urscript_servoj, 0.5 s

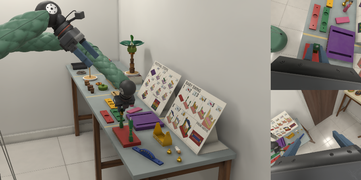R joints 78 108 -48 128 -100 82 48, 503 -669 593, 61 -30 -73, -44 -90 0, 110. L joints 92 -3 -114 70 -93 100 -21, 808 -134 141, 4 58 -81, 100 -6 0, 19. Torso joints 753. Base. Camera 209 -1742 867, 37 87 -33, 92 -39 0
servoj([1.3567, 1.8898, -0.8307, 2.2321, -1.7422, 1.4360, 0.8345]) # right
rq_move(0) # right
servoj([1.5987, -0.0553, -1.9965, 1.2285, -1.6209, 1.7508, -0.3605]) # left
rq_move(211) # left
set_torso([0.753])
set_base([0.000, 0.000, 0.0000])

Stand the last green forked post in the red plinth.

servoj([1.5923, -0.0576, -1.9991, 1.2222, -1.6243, 1.7460, -0.3626]) # left
rq_move(255) # left
